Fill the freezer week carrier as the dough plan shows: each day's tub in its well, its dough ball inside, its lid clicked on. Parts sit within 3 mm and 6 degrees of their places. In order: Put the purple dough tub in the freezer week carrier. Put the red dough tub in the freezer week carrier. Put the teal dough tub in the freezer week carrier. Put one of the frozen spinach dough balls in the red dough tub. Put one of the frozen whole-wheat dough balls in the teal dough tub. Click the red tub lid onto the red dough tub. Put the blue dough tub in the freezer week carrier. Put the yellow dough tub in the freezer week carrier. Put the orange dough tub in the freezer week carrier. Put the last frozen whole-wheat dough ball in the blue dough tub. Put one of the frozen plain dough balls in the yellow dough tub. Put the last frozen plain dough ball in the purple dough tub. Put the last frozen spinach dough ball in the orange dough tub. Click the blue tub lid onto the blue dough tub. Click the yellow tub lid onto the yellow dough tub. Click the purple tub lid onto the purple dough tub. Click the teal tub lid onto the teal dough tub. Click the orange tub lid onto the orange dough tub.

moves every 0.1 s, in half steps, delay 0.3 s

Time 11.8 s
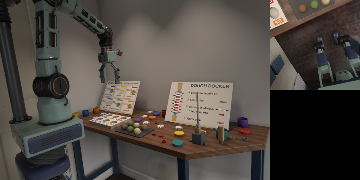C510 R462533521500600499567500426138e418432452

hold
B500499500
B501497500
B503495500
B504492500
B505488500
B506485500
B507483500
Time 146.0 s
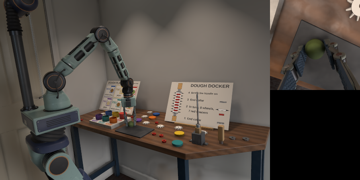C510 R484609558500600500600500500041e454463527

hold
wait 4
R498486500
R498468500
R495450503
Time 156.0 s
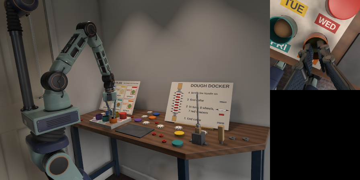C510 R452599576500600500600500503013e433453537

R500502500500500502540
R500502500500500500529
hold
hold
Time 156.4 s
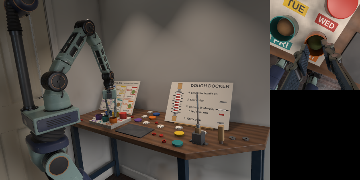C510 R451597576500600500600500503044e432451535

hold
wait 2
R505486503500502500504
R515472507502504500500
R539466517504506499500
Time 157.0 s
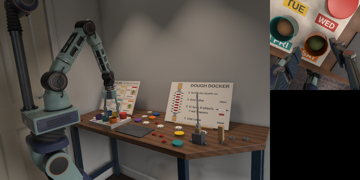C510 R451597576500600500600500503066e432451535

R565468529504508499500
R584472539506510501500
R595480541506510501500
R598488540506510499500
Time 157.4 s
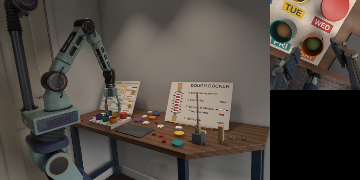C510 R456592577500600502600500501070e432449532

R599492542507510497500
R597498544509512498500
R595506541509512498500
R597516542507510497500
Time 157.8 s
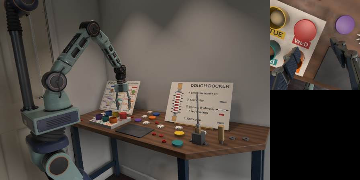C510 R475587586500600506600500493070e441454532

R595524541507510497500
R593530541509512498500
R591534540509512496500
R590538540507512495500
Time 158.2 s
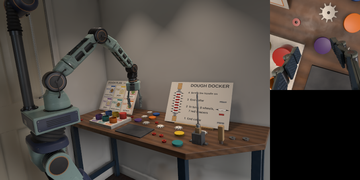C510 R496588596501599510599500485070e451465535

R590542540507510495500
R584542537507510495500
R577540533507510495500
R554530526507508497500
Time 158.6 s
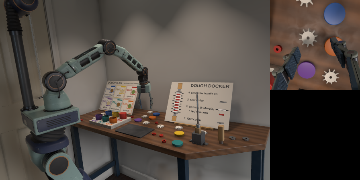C510 R519597606503599515597501475070e463489541

R535522516
R517510508503502497500
R505504505
hold
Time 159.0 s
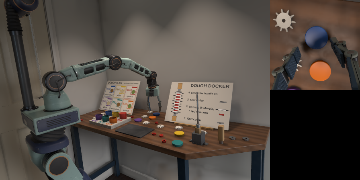C510 R533604612505598519595501469070e467509545

hold
R499512506
R495524511
R497528512
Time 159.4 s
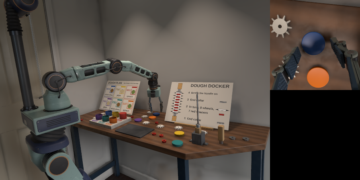C510 R535605613506598520595500469070e467509545

R500524508500500500478
R501516504
R500510502
hold
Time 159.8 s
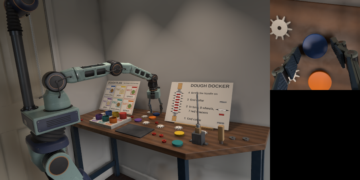C510 R534610615506598520595500469070e466515547

hold
hold
hold
R500486500
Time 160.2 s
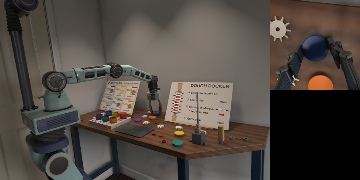C510 R534611615507598520595500469057e466516547

R498468500500498500500
R492438500500496500500
R477420501500492500500
R452416504500490500500
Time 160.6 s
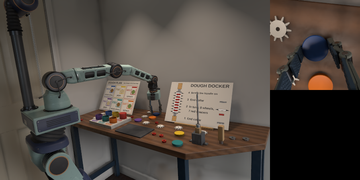C510 R534610615507598520595500469056e466515547

R428430503498490502500
R409446505498490502500
R398464506500490502500
R394482507500490502500
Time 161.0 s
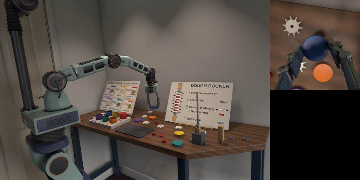C510 R529595616506598521597499474056e464497544

R392492507500490502500
R392496507500490502500
R392498507498490502500
R390500507498490502500
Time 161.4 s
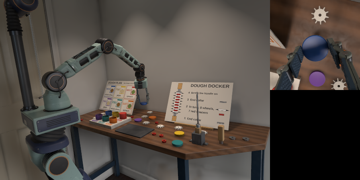C510 R507586617505598521598499481056e455476542

R392500507500490502500
R392500507500490502500
R390500507500490502500
R390500507498490502500
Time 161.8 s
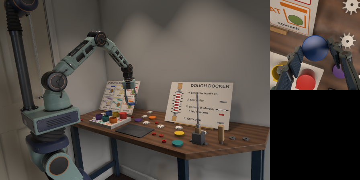C510 R483586618503598521599499488056e445465543

R394500506498490502500
R398504506500490502500
R407508506500490500500
R434510504500492500500
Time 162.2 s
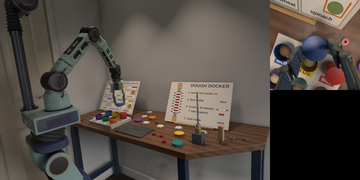C510 R459586619501598521600499496056e434458544

R458512503
R481508502
R494502501
hold
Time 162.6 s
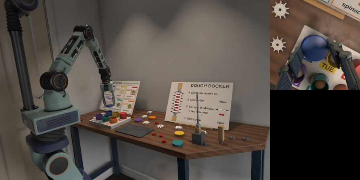C510 R440587620500598521600499503056e426455547

hold
R502514500
R502528500
R502534502
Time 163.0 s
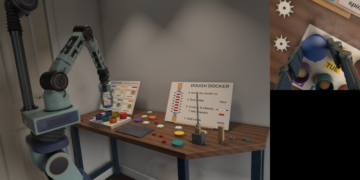C510 R438588620500598521600500503056e425456547

R500530502
R498524500
R500518500
R500516498
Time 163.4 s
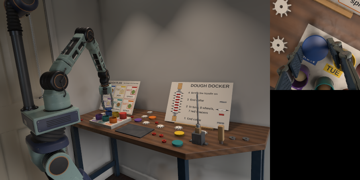C510 R438594621499598520600500503056e426458550

R500516500
R500516500
R500520502
R500522502
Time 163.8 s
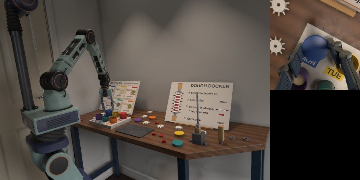C510 R438598621500598521600500503056e427461552

R500522502
hold
hold
R500514500
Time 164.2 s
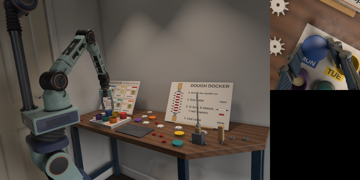C510 R438598621500598521600499503056e427461553

R500506500
R500496500
R498488500
R500484500
R500488498
hold
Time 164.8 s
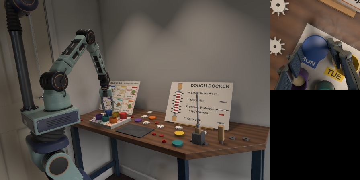C510 R438598621500598520600500503056e427461552

hold
hold
R500506502
R500512502
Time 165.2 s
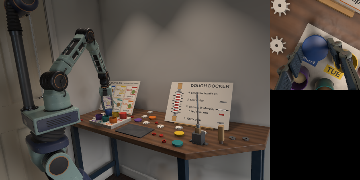C510 R438596620500598521600500503056e426460551

R500514500
R500512500500500500513
hold
hold
hold
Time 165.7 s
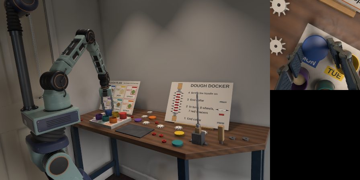C510 R438598621500598520600500503056e427461552

hold
hold
R501486496
R505468489
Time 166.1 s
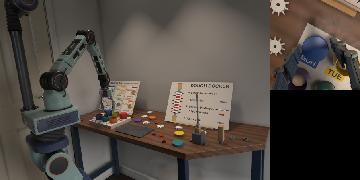C510 R438598621500598520600500503069e427461553

R521456472500504500500
R539456453498508500500
R558470439496508501500
R570488431496508501500
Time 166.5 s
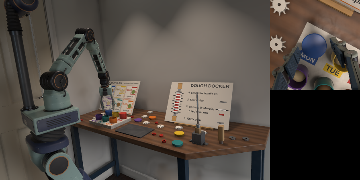C510 R439594619500598521600500503069e427459550

R579500427494510501500
R579504427494510501500
R579508429496510501500
R579512429496510499500
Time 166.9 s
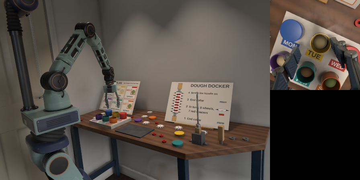C510 R452589605501598518600500496069e430453540

R579512429496510499500
R579512429496510499500
R581512430496510501500
R579512429496510501500
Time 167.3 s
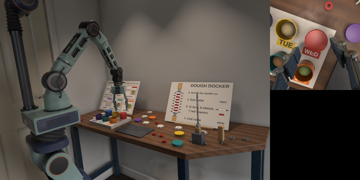C510 R469590590502599515599500488069e438453532

R579512429494510501500
R579510429494510499500
R579512429496510499500
R579512427496510499500
